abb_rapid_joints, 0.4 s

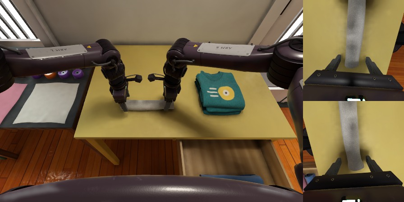R joints 89 20 -111 78 -65 8 59, 522 -70 830, -4 10 -99, 100 1 -4, 77. L joints 89 29 -110 84 -66 6 56, 515 122 830, -4 -10 -99, -100 -1 4, 78. Torso joints 721. Base. Head 0 56. Camera 127 0 1420, 55 0 -83, 0 -100 0
T_ROB_R: MoveAbsJ [89.5,20.0,-110.6,78.4,-65.3,8.3,59.3], vmax, fine, tool0;
T_ROB_R: g_MoveTo 77.3;
T_ROB_L: MoveAbsJ [89.3,28.9,-109.9,83.6,-66.0,6.5,55.8], vmax, fine, tool0;
T_ROB_L: g_MoveTo 77.6;
Set_torso [721.4];
Set_base [0.0,0.0,0.0];
Set_head [0.0,56.1];

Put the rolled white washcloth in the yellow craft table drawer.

T_ROB_R: MoveAbsJ [85.8,18.2,-111.8,74.2,-63.0,7.7,57.3], vmax, fine, tool0;
T_ROB_R: g_MoveTo 74.3;
T_ROB_L: MoveAbsJ [85.6,27.3,-111.0,79.9,-63.3,5.5,54.0], vmax, fine, tool0;
T_ROB_L: g_MoveTo 73.6;
Set_base [-0.2,-0.1,0.0];
